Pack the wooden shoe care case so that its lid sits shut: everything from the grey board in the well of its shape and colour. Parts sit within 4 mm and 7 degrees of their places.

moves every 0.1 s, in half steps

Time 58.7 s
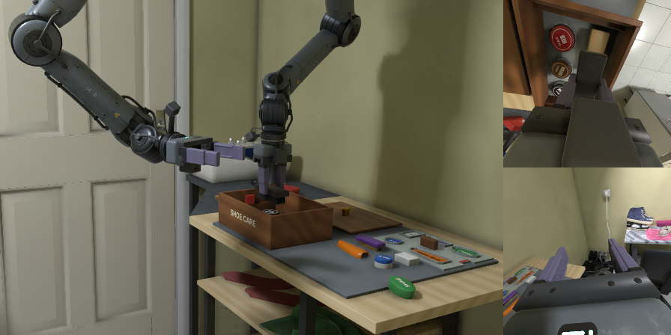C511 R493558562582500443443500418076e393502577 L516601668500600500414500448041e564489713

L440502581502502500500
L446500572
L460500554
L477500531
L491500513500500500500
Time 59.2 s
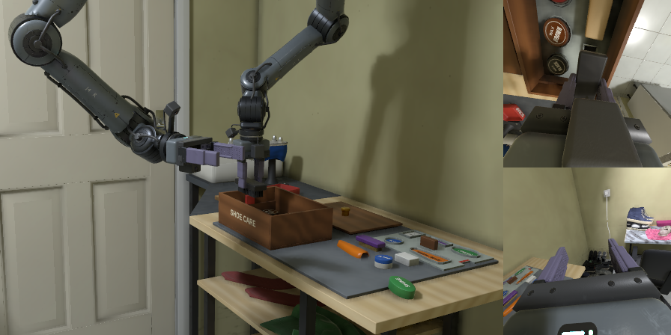C511 R493558562582500443443500418076e393502577 L503601684500600500414500449041e557487715

hold
hold
hold
L500514500
L499532502
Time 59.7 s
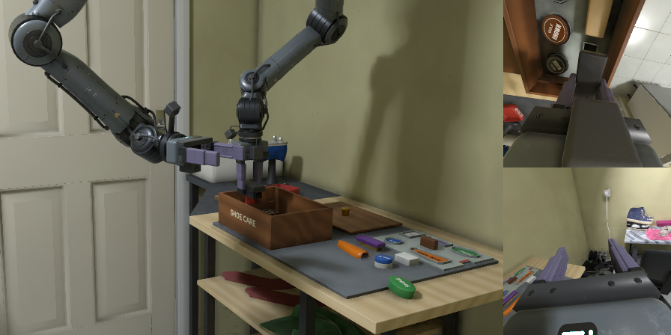C511 R493558562582500443443500418076e393502577 L503604685500600500414500449041e556487715

L498550500
L500562500
L501566498
L500560500
L500548500
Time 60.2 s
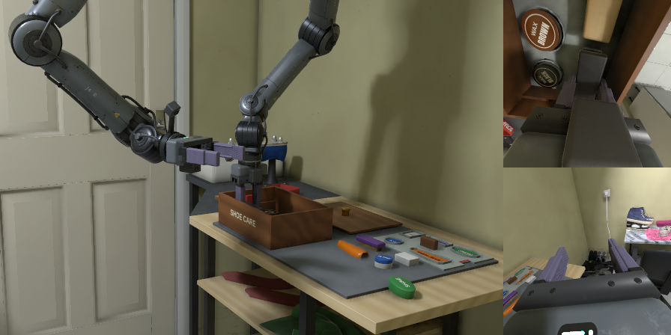C511 R493558562582500443443500418076e393502577 L502620685500600500414500449041e550494709

L500534500e491520482
L500520500e497514486
L500510502500500500510
L500504500500500500506
L500502500
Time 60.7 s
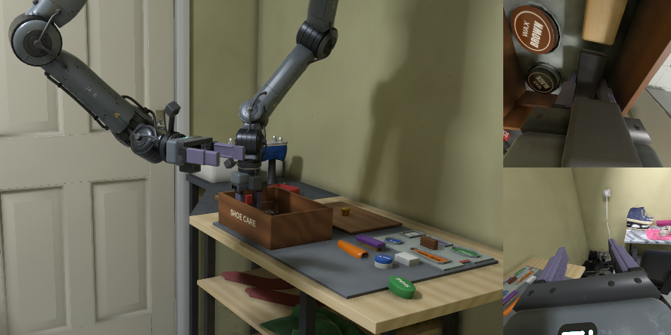C511 R493558562582500443443500418076e393502577 L502624685500600500414500449049e548497706

hold
hold
hold
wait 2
L500482500
L502462500
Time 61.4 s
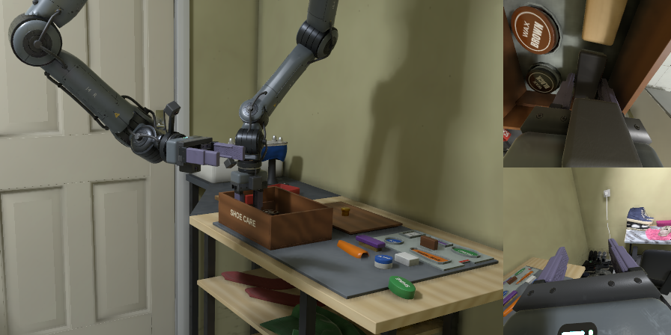C511 R493558562582500443443500418076e392502577 L502623685500600500414500449047e549497707

L517436494
L538420486
L564428475
L585448468500500500485
L597468461e587472501
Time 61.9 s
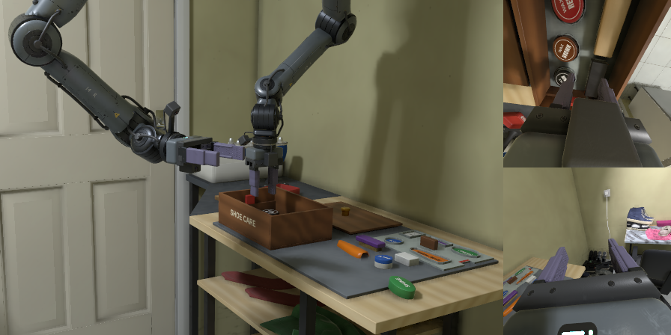C511 R493558562582500443443500418076e392502577 L515605680500600501414500449047e565486714

L603482459e586474490
L605492459e579476486
L603498459
L603502459
L603504459
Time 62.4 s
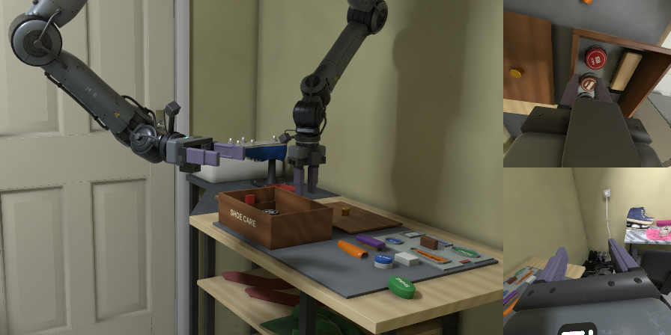C511 R493558562582500443443500418076e393502577 L544603670500600500414500449032e586480711

L603508459
L603510459
L604512461
L602514462
L602514462
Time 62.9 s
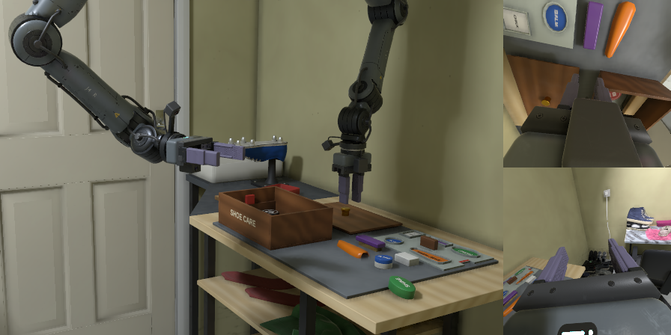C511 R493558562582500443443500418076e393502577 L573606659500600500414500449032e598477705

L601514460
L601516460
L601518460e520514466
L602520462e517518463
L602522462e511526462
